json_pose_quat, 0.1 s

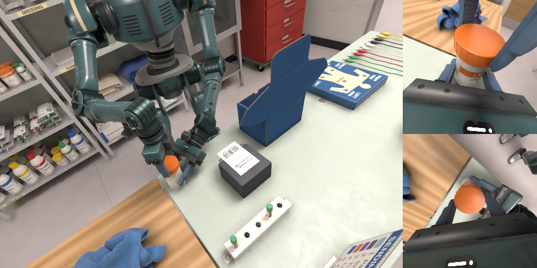R 544 -129 908, 0 0 -100, -91 41 0, 65. L 544 -130 836, 44 -80 -41, -88 -48 0, 57. Base. Camera 993 -72 1414, -71 11 -70, 34 92 -20
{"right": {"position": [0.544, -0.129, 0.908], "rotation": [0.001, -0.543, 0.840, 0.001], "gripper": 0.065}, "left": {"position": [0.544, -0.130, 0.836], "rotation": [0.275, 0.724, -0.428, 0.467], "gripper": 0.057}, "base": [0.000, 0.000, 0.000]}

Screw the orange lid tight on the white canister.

{"right": {"position": [0.544, -0.128, 0.908], "rotation": [0.001, -0.513, 0.858, 0.001], "gripper": 0.055}, "left": {"position": [0.544, -0.131, 0.836], "rotation": [0.275, 0.724, -0.427, 0.466], "gripper": 0.049}}
